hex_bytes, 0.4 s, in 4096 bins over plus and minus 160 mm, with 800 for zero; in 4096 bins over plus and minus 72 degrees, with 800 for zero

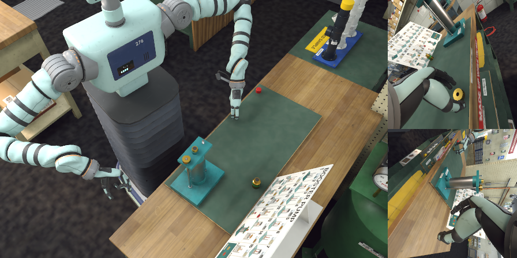R -295 980 473, 24 82 -52, 91 0 42, 32, tips 13 8 105, 13 70 106, 5 37 62. L 110 1104 894, -1 100 1, 0 -1 100, 39, tips 13 -13 105, 18 -65 105, 3 -65 105. Base. Camera 1144, -4 80 59, 100 5 0

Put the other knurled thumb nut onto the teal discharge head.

8008008008008008009A38008008008008008008008008007FD801888800800800842800800800800800800800800800800800800
